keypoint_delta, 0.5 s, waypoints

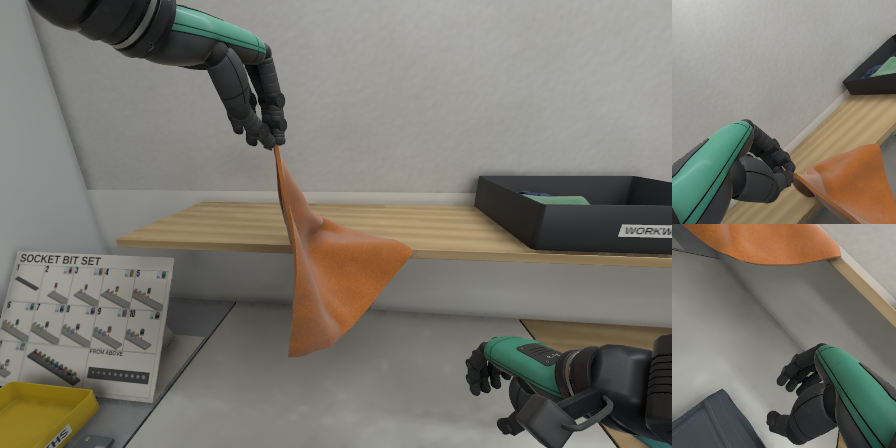R 203 352 264, -4 99 16, -22 -17 96, 32, tips 15 23 125, 21 70 125, 4 71 125, -13 71 122, -27 72 110. L -76 8 325, 20 87 45, -37 49 -79, 0, tips 14 -45 123, 21 -55 126, 4 -52 125, -13 -47 122, -27 -49 109. Base. Head 8 12. Camera 1336, -1 33 94, 100 2 0

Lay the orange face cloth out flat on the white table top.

R500500500499499504501501496t500500499i500499500m500500499r500500500l500500500 L497571491496505490499502498t502491497i499510496m500503499r500500500l500500500 B500500500 E500501
